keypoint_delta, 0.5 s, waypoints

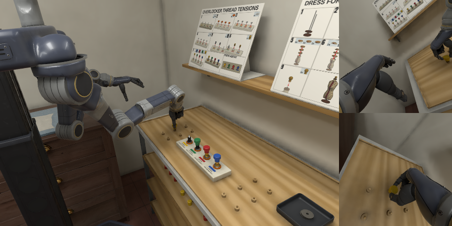R -19 539 1056, 0 100 0, -2 0 100, 12, tips 15 28 124, 15 65 125, 6 44 68, -10 40 60, -21 40 54. L -231 388 1188, 45 87 21, -78 50 -37, 96, tips 15 12 123, 21 -106 124, 4 -106 125, -13 -107 122, -28 -104 102. Base. Camera 589, -3 41 91, 100 8 0

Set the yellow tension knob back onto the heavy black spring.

R512472470503500512496500487t501516495i503482494m500501495r500501497l500501497 L500500500500500500500500500
